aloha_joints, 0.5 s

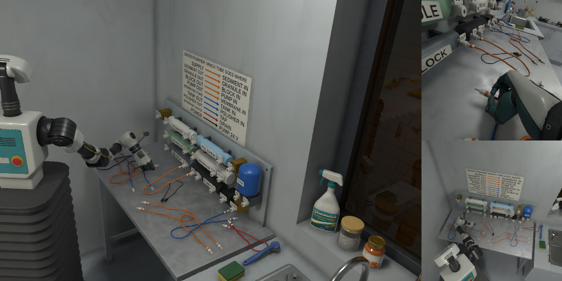R joints 38 11 43 -32 -97 148, 493 -478 845, 23 -35 -91, -84 -54 0, 0, tips 18 37 106, 19 54 108, 6 43 65, -10 40 58, -21 40 53. Torso joints 397. Base. Camera -1404 -770 1970, 90 -2 -44, 0 -100 5
[0.671, 0.195, 0.757, -0.557, -1.696, 2.582, 0.00, 0.018, 0.037, 0.106, 0.019, 0.054, 0.108, 0.006, 0.043, 0.065, -0.010, 0.040, 0.058, -0.021, 0.040, 0.053, 0.397, 0.000, 0.000, 0.000]

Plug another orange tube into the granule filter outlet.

[0.671, 0.198, 0.783, -0.558, -1.717, 2.567, 0.00, 0.018, 0.041, 0.104, 0.020, 0.049, 0.105, 0.006, 0.044, 0.063, -0.010, 0.043, 0.056, -0.021, 0.042, 0.051, 0.397, 0.000, 0.000, 0.000]
